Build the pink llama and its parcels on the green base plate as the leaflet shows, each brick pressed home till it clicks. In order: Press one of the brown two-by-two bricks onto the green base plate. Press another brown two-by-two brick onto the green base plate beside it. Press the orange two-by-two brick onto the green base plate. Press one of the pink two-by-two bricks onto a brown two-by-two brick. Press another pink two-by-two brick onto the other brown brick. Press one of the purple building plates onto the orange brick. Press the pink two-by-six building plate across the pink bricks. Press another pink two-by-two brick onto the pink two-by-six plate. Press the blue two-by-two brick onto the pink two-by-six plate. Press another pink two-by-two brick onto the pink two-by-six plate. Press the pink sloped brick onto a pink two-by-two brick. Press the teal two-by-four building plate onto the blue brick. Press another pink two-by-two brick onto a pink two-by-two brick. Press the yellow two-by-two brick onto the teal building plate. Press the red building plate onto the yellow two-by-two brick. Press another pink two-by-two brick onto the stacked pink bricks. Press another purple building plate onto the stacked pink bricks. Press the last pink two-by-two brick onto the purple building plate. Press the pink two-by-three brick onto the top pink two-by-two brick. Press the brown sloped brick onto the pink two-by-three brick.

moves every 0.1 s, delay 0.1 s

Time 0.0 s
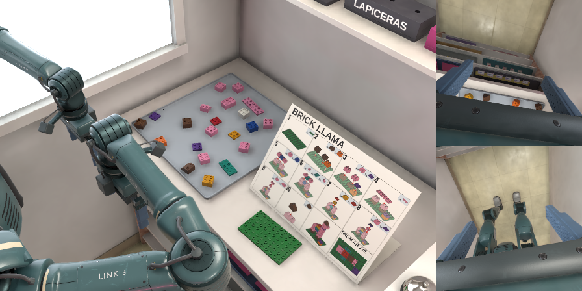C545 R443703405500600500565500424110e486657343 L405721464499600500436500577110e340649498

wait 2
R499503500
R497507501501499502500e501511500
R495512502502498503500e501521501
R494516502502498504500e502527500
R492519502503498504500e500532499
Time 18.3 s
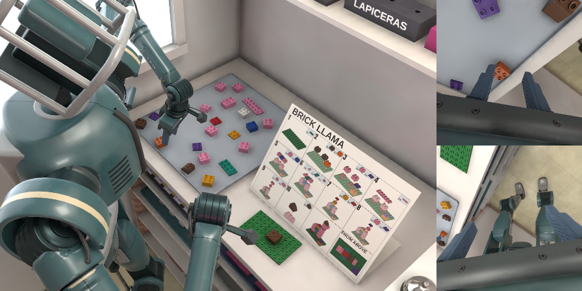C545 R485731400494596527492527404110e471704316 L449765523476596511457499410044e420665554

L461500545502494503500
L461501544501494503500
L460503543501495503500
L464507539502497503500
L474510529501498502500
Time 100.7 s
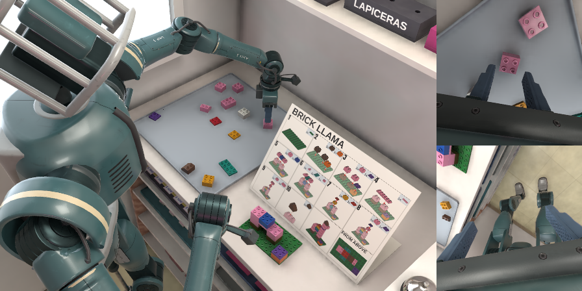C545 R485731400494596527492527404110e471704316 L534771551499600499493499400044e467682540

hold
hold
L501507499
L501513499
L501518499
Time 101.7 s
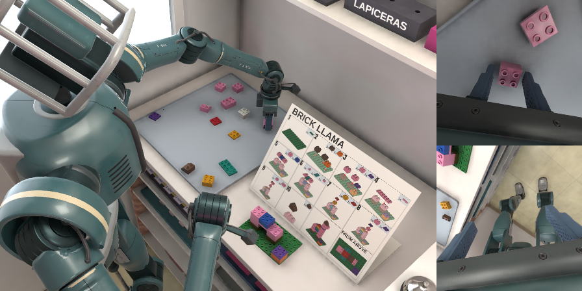C545 R485731400494596527492527404110e471704316 L535779551500600500492500400044e471687536

L500500500
L500500500500500500460
L500500500500500500460
L500500500500500500460
L500500500500500500467
hold
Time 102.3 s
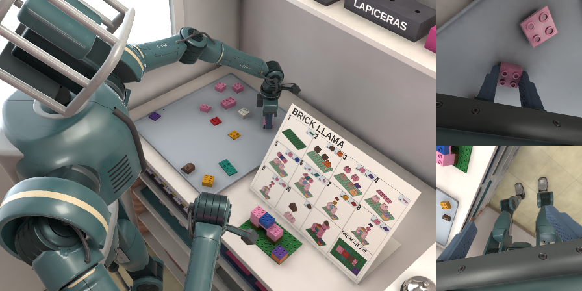C545 R485731400494596527492527404110e471704316 L535779551500600500492500400031e471687536

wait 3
L500492500
L498482499
L490470494500501500500
L478466487500502500500
L466472479500505500500
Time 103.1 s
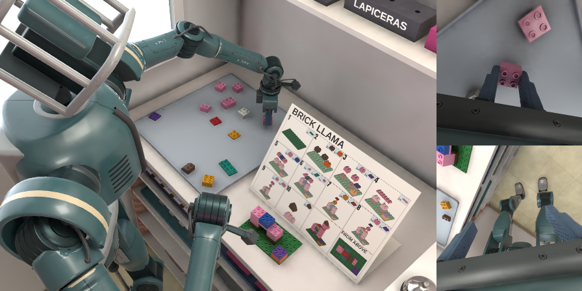C545 R485731400494596527492527404110e471704316 L533773550500600500492500400030e467683540

L458484472500508500500
L458492464500509501500
L463495457499509501500
L472496451499510501500
L479496447500510501500
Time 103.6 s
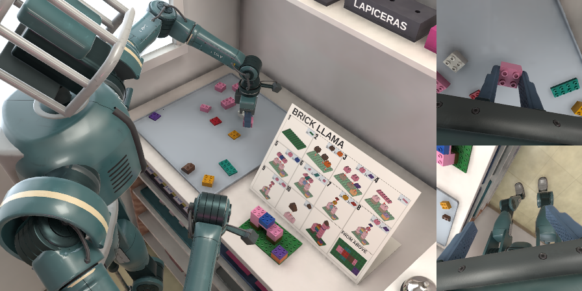C545 R485731400494596527492527404110e471704316 L515763534500600500480501402030e450673550

L487496444500510501500
L493496443500510500500e516503495
L496495443499510500500e522504492
L497494442499510500500e528505488
L497494443500510501500
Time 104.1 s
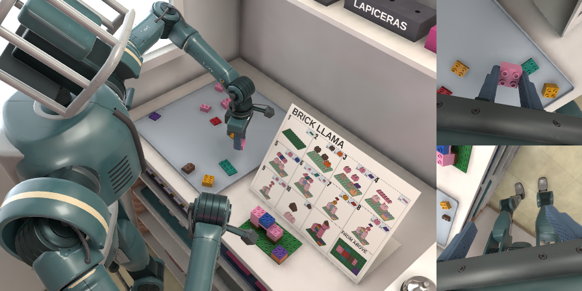C545 R485731400494596527492527404110e471705316 L508761506500600500462500407030e454675549

L498495443500510500500
L498495443500509500500
L498495443500509500500
L500494442499510500500
L504495443499510500500
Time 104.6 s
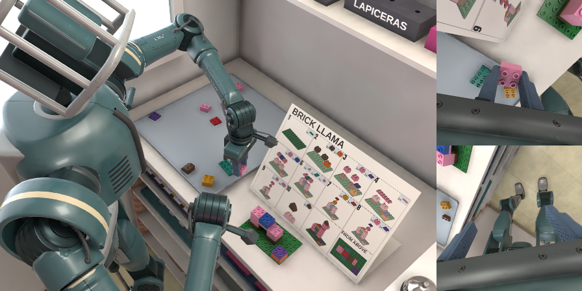C545 R485731400494596527492527404110e471705316 L506758473500600500445500416030e475681535

L511495444500510500500e539506459
L518495446500510500500
L527495451500510500500
L535496457499509500500
L540501463499508500500
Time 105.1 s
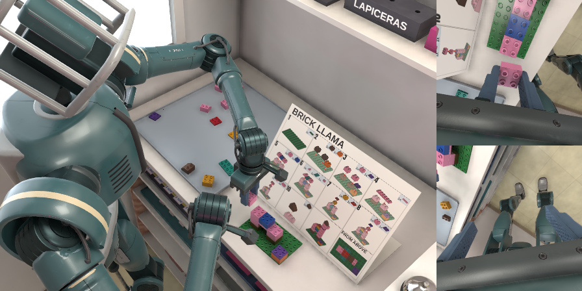C545 R485731400494596527492527404110e471704316 L513755449500600500432500426030e490683518

L539506468500506500500
L528512478500504499500
L515514489
L505511498
hold
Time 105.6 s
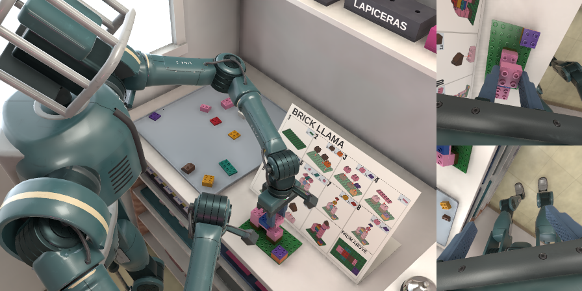C545 R485731399494596527492527404110e471704316 L529760434500600500426500433030e498686500

hold
hold
hold
L501504500
L502508500
L501511499
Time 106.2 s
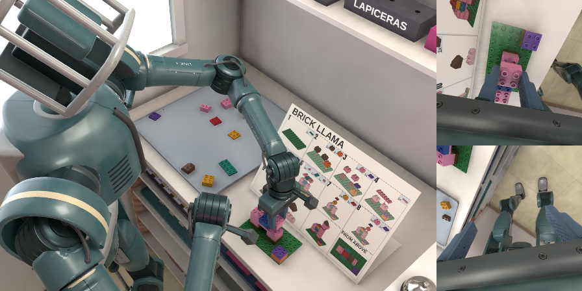C545 R485731400494596527492527404110e471704316 L530761434500600500426500433030e498687500

L500511500
L499509501
L499507502
hold
hold
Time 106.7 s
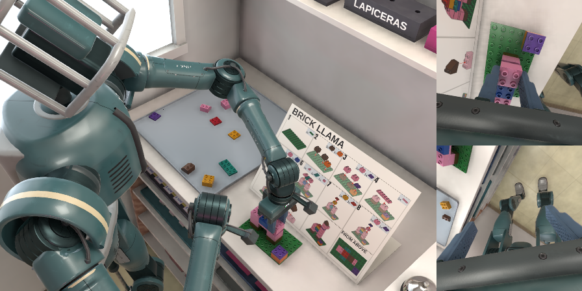C545 R485731400494596527492527404110e471704316 L530765435500600500426500433030e497689499

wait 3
L500502500
L499504500
L499504500
hold
hold
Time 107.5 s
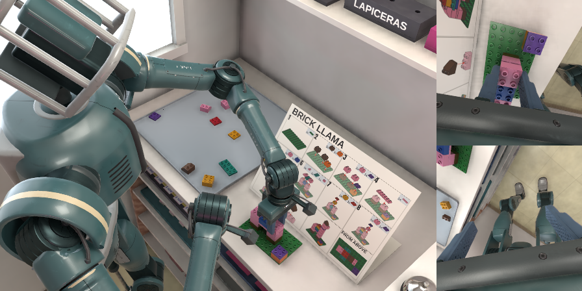C545 R485731400494596527492527404110e471704316 L529767435500600500426500433030e497689499

L500505500
L499508500
L499510501
L499511501
hold
hold
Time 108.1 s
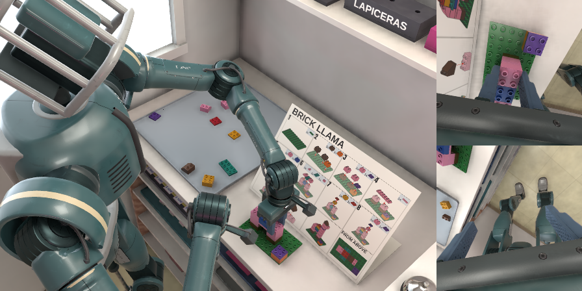C545 R485731400494596527492527404110e471704316 L529768435500600500426500433030e497690499

hold
L499505501
L499501501500500500514
L499500501
hold
hold
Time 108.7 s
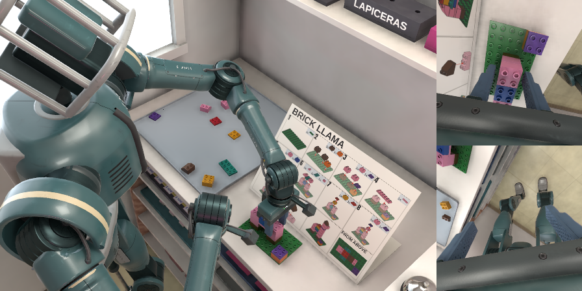C545 R485731400494596527492527404110e471704316 L529768435500600500426500433044e497690499

L501498500
L501492500
L499484502
L496475511500501500500
L492471523500502500500
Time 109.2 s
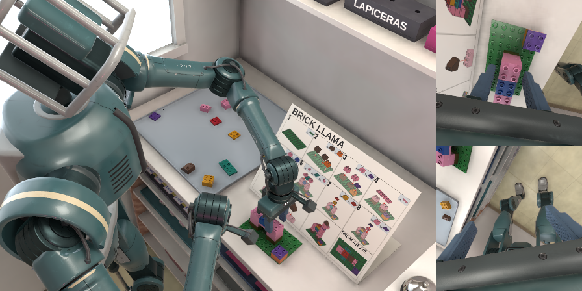C545 R485731400494596527492527404110e471704316 L529763436500600500426500433044e497688500

L487479538500505500500
L483492548500509500500
L481500553501512501500
L481503554501514501500e472489544
L482504553500514501500
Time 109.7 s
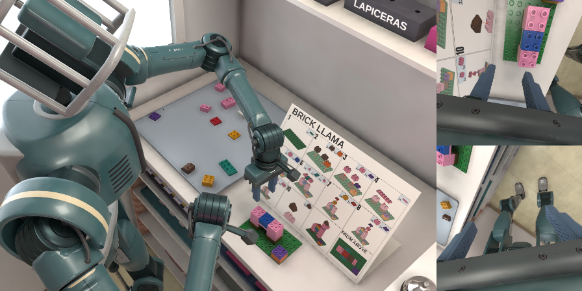C545 R485731400494596527492527404110e471704316 L521756458500600500417500444044e489682520

L482505553500514500500
L481505553500515500500
L480505554501515500500
L482504553501514500500
L482504553500514501500
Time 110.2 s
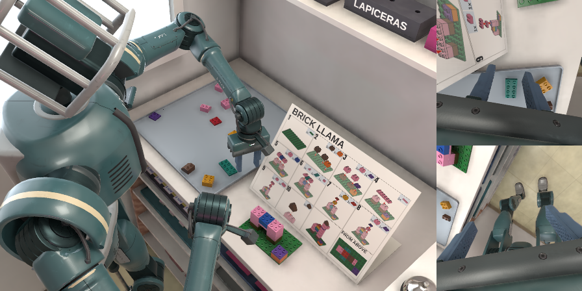C545 R485731400494596527492527404110e471704316 L511758485501600500405501468044e471677540

L481505554500515501500
L481505553500515500500
L481504553501515500500
L482504553501514500500
L481504553500514500500
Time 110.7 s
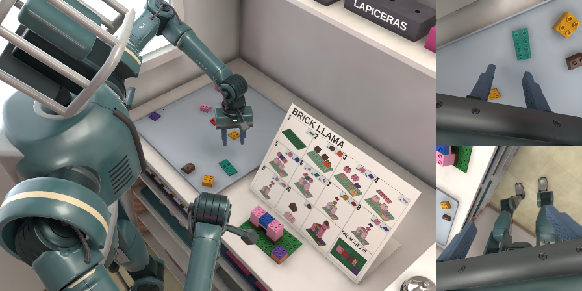C545 R485731400494596527492527404110e471704316 L502761512500600500400500493044e449672551

L481504553500515500500
L481504553500515500500
L481505554501515501500
L481504554501515501500
L482504553500515500500
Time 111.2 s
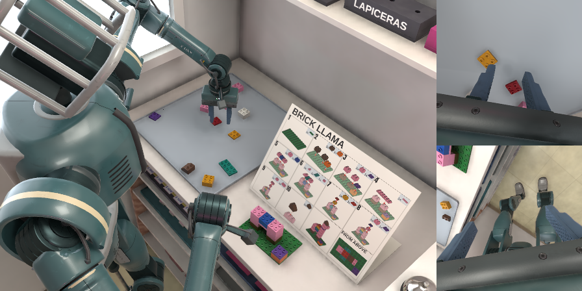C545 R485731400494596527492527404110e471704316 L492763540500600500402500519044e432667554

L482504553500515500500
Re500500499 L481506552501514500500e487499500
L482509550501512500500
L484511546500510500500
L488513533500506500500
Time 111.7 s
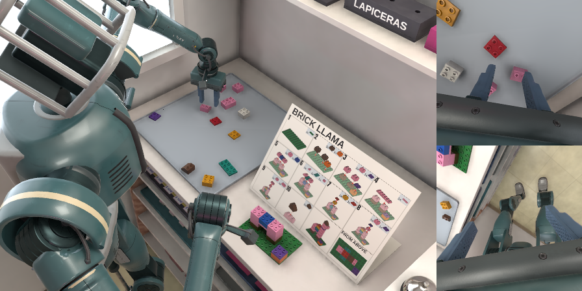C545 R485731400494596527492527404110e471704316 L482767569500600500410500543044e425665554

L494513519
L498508507501501500500
L500503502
hold
hold
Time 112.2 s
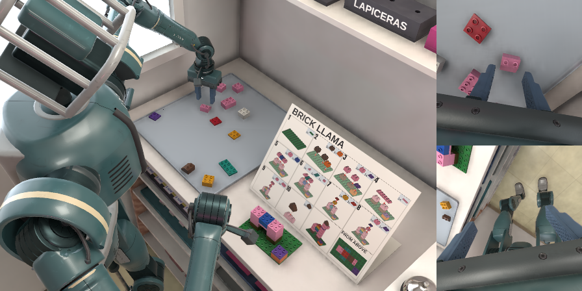C545 R485731400494596527492527404110e471704316 L480771574500600500411500545044e427666554

hold
L500507499
L500513498
L500518499
L500518500
L500513500
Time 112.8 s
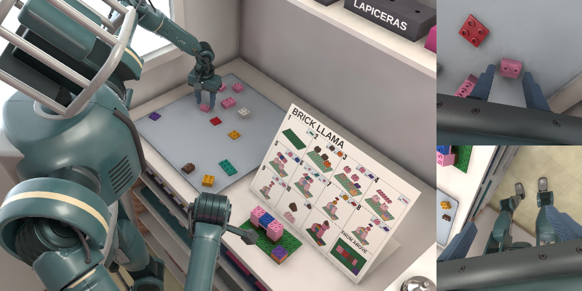C545 R485731400494596527492527404110e471704316 L480776574500600500411500545044e430667554

L500507500
hold
hold
hold
L500500500500500500460
L500500500500500500460
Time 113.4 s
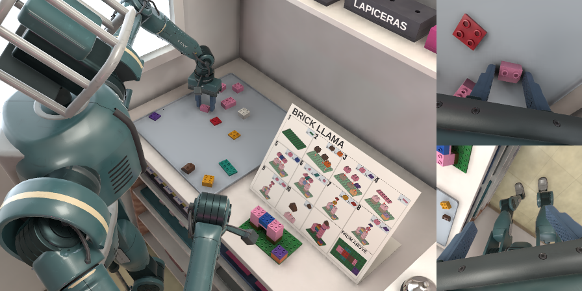C545 R485731400494596527492527404110e471704316 L480779574500600500411500545044e433669554

L500500500500500500461
hold
hold
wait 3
L500492500
L501483498
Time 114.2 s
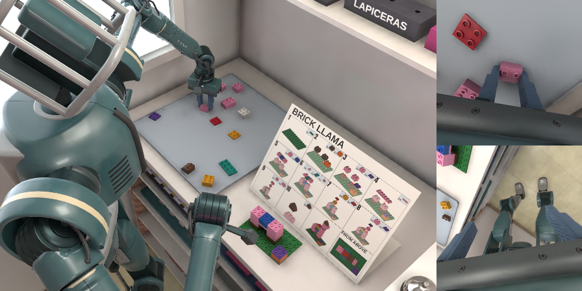C545 R485731400494596527492527404110e471704316 L480779574500600500411500545030e433669554

L503473488500499500500
L507468476499496500500
L511471464499492500500
L514480454500488500500
L516489449500485500500
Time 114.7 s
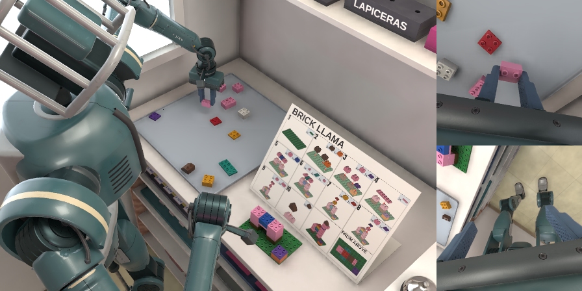C545 R485731400494596527492527404110e471704316 L484765563500600500408500538030e424664554

L516493447499484500500
L516495447499484500500
L516495446500484500500
L516495447500485500500
L516495447499484500500
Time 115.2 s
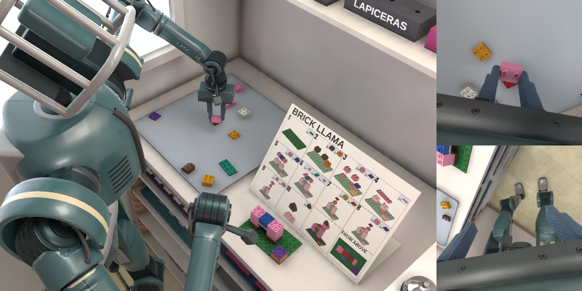C545 R485731400494596527492527404110e471704316 L492761535500600501401500511030e432667554

L517496448499484500500
L517496447500484500500e535509495
L516495447500484500500e538509491
L516494447499484500500e541507488
L516496446499484500500e541509486
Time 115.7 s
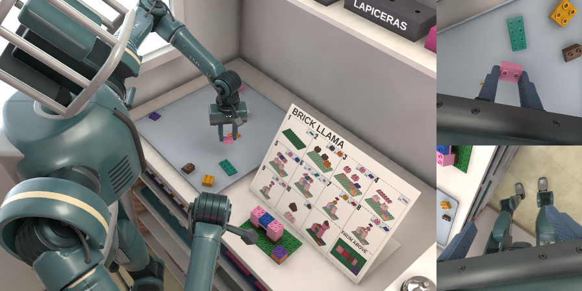C545 R485731400494596527492527404110e471704316 L500759508500600501401500484030e450672550

L517495447500485500500
L516495447500485500500
L516495447499484500500
L516495447499484500500
L516495447500484500500
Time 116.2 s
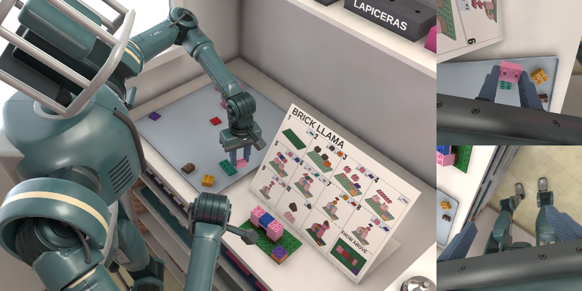C545 R485731400494596527492527404110e471704316 L508756483500600500408500460030e468676542

L516496447500484499500e539506465
L516497447500485499500
L516501449499487500500
L514506454499490500500
L510510467500494500500
